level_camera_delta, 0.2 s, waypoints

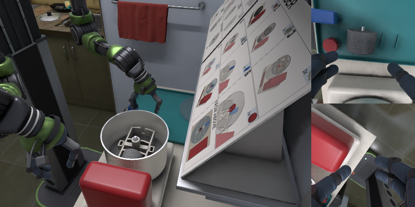R -239 474 333, 0 100 0, -91 0 -40, 35, tips 0 -27 145, 12 25 146, -12 25 146. L -40 621 728, 0 100 1, 97 0 -26, 75, tips 0 46 146, 12 -45 147, -12 -45 147. Base. Camera 1556, 0 63 77, 100 0 0

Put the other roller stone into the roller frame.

R500500499500500500500t500501500i500499500m500500500 L500536520499501500499t500500500i500500500m500500500 B499499500
